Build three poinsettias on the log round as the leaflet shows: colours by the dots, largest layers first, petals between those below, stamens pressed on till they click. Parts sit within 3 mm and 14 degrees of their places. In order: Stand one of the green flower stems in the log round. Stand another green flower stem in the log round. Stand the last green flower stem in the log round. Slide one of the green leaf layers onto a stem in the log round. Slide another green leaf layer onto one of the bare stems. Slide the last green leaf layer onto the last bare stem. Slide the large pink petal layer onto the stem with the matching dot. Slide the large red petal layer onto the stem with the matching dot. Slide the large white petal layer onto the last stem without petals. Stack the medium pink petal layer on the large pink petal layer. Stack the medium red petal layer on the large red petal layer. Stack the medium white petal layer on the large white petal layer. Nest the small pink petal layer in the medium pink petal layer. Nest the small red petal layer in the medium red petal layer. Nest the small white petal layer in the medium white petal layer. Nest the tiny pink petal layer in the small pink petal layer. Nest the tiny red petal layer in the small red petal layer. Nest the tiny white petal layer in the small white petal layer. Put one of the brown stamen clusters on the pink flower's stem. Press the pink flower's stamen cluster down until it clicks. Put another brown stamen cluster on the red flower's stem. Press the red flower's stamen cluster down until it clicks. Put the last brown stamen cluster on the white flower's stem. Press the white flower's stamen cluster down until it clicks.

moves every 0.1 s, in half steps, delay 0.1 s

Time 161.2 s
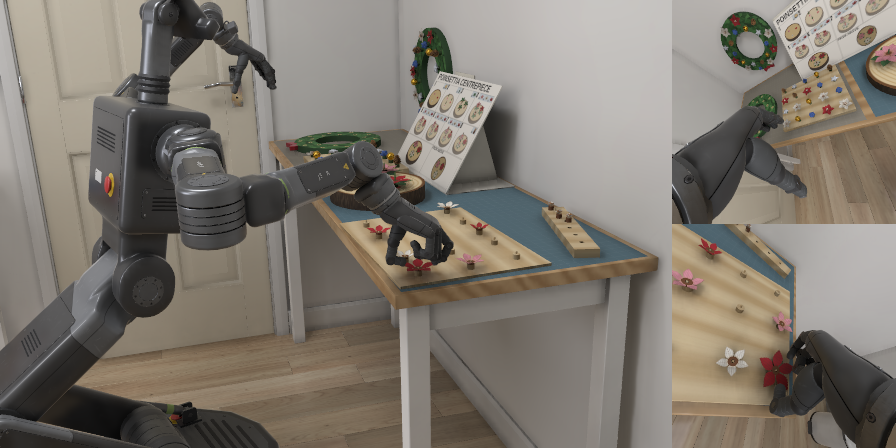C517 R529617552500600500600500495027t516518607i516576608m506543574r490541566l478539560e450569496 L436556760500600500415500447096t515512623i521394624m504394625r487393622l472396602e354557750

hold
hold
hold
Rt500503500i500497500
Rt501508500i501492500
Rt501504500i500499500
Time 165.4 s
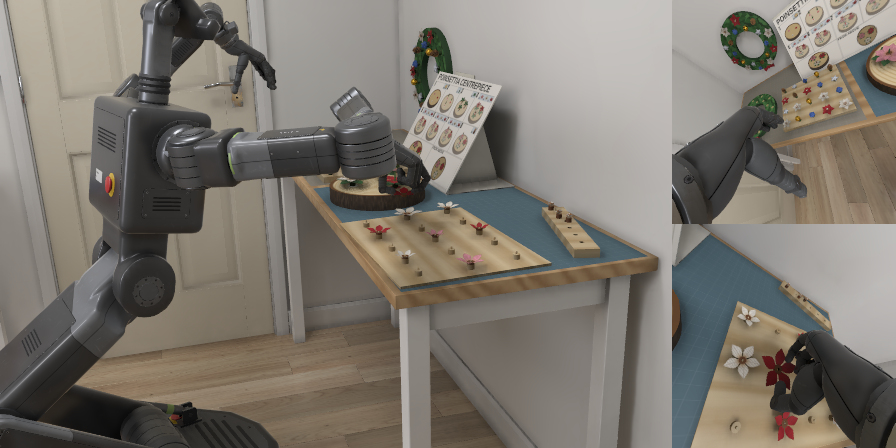C517 R529603631499600497600500491020t517522607i517570608m506545566r490542559l478541554e509558558 L436557760500600500415500447096t515512623i521394624m504394625r487393622l472396602e354557750

R497484616501502497500
R499484615
R497484616500502500500
R498484613
R498486604e480488609
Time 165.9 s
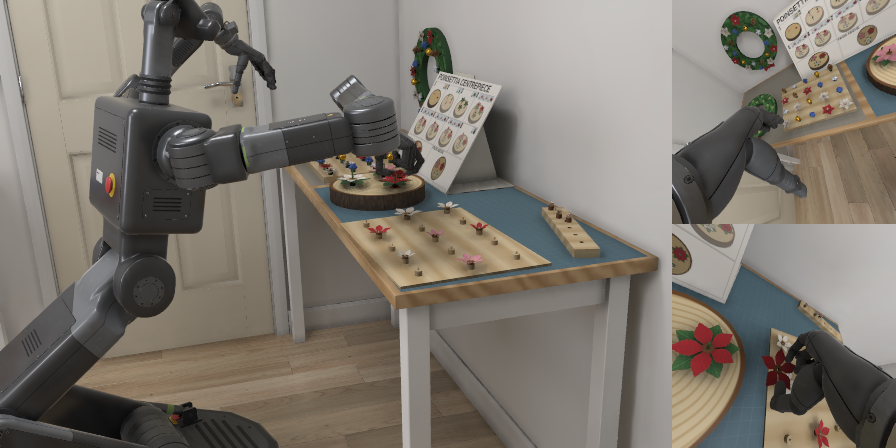C517 R529600656500600497599500489020t517522607i517569608m506545566r490542559l478541554e511556581 L436557761500600500415500447096t515512623i521394624m504394625r487393622l472396602e354557750

R499486590501500497500
R499488564
R500494541
R501496518
hold
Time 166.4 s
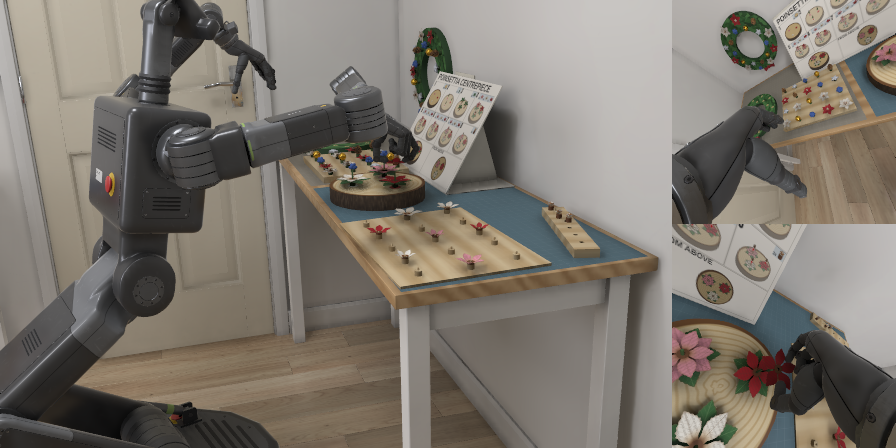C517 R529597676500600496599500489020t517522607i517569608m506545566r490542559l478541554e507554601 L436557761500600500415500447096t515512623i521394624m504394625r487393622l472396602e354557750

hold
hold
hold
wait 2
R499498494
hold
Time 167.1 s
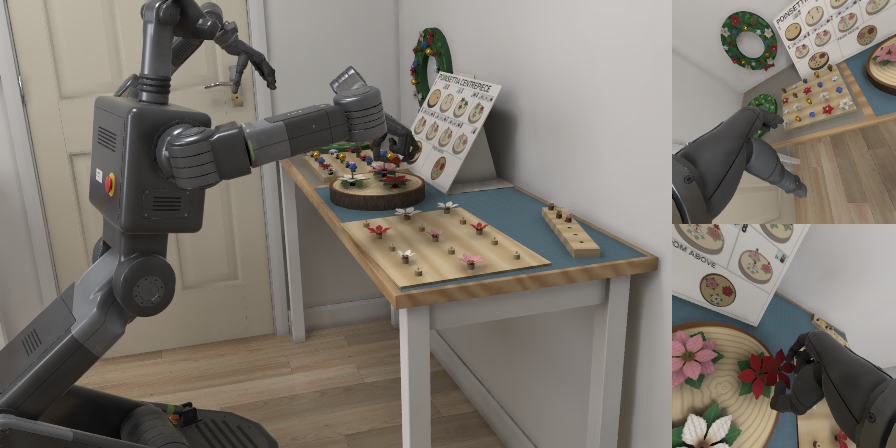C517 R529597677500600497599499489020t517522607i517569608m506545566r490542559l478541554e506554601 L436557761500600500415500447096t515512623i521394624m504394625r487393622l472396602e354557750

hold
hold
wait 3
R497506504500502500500
R498512508
R497520511499502503500
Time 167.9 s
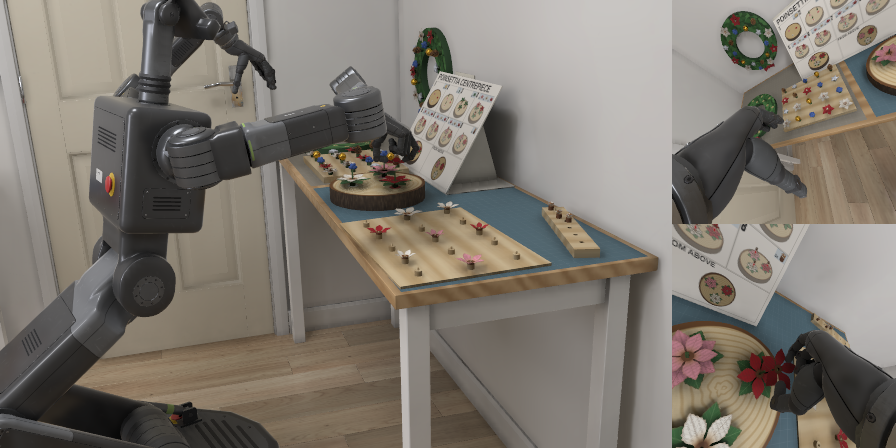C517 R529598677500600497599499488020t517522607i517569608m506545566r490542559l478541554e506554602 L436557760500600500415500447096t515512623i521394624m504394625r487393622l472396602e354557750

R499520510
R498518505
R498514501
R499512498
R498510496
